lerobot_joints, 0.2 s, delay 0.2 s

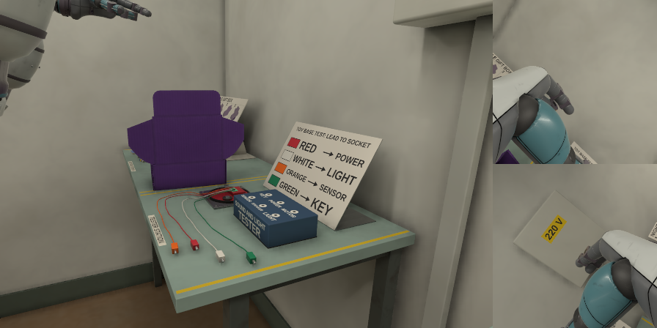R joints 41 -14 -10 129 -7 -77 83, 691 -5 613, 68 72 -9, 73 -69 0, 119, tips 21 -13 152, 30 130 154, 6 130 155. L joints 10 33 41 135 51 -69 75, 537 475 524, 77 -58 -27, -62 -77 -11, 59, tips 22 -1 154, 22 -107 155, 8 -54 93. Torso joints 560. Camera 569 -519 335, 28 93 -25, 96 -29 1
{"right_j1.pos": 41.2, "right_j2.pos": -13.8, "right_j3.pos": -10.5, "right_j4.pos": 129.0, "right_j5.pos": -7.3, "right_j6.pos": -76.9, "right_j7.pos": 83.4, "right_grip.pos": 100, "right_thumb_x.pos": 21.4, "right_thumb_y.pos": -13.5, "right_thumb_z.pos": 151.9, "right_index_x.pos": 29.9, "right_index_y.pos": 129.6, "right_index_z.pos": 153.6, "right_middle_x.pos": 5.8, "right_middle_y.pos": 130.2, "right_middle_z.pos": 154.5, "left_j1.pos": 10.4, "left_j2.pos": 32.6, "left_j3.pos": 41.2, "left_j4.pos": 135.3, "left_j5.pos": 50.7, "left_j6.pos": -68.5, "left_j7.pos": 74.9, "left_grip.pos": 50, "left_thumb_x.pos": 21.8, "left_thumb_y.pos": -1.2, "left_thumb_z.pos": 153.7, "left_index_x.pos": 21.8, "left_index_y.pos": -107.3, "left_index_z.pos": 154.5, "left_middle_x.pos": 8.5, "left_middle_y.pos": -54.4, "left_middle_z.pos": 93.5, "t1.pos": 560.1}

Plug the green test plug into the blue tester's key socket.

{"right_j1.pos": 41.3, "right_j2.pos": -13.8, "right_j3.pos": -10.5, "right_j4.pos": 129.0, "right_j5.pos": -7.3, "right_j6.pos": -77.0, "right_j7.pos": 83.4, "right_grip.pos": 100, "right_thumb_x.pos": 21.3, "right_thumb_y.pos": -13.4, "right_thumb_z.pos": 152.0, "right_index_x.pos": 30.0, "right_index_y.pos": 129.5, "right_index_z.pos": 153.6, "right_middle_x.pos": 5.7, "right_middle_y.pos": 130.2, "right_middle_z.pos": 154.5, "left_j1.pos": 15.2, "left_j2.pos": 41.5, "left_j3.pos": 21.2, "left_j4.pos": 138.2, "left_j5.pos": 39.2, "left_j6.pos": -75.9, "left_j7.pos": 75.2, "left_grip.pos": 32, "left_thumb_x.pos": 21.9, "left_thumb_y.pos": -16.3, "left_thumb_z.pos": 145.3, "left_index_x.pos": 23.8, "left_index_y.pos": -93.0, "left_index_z.pos": 135.9, "left_middle_x.pos": 8.8, "left_middle_y.pos": -54.2, "left_middle_z.pos": 93.6, "t1.pos": 560.1}
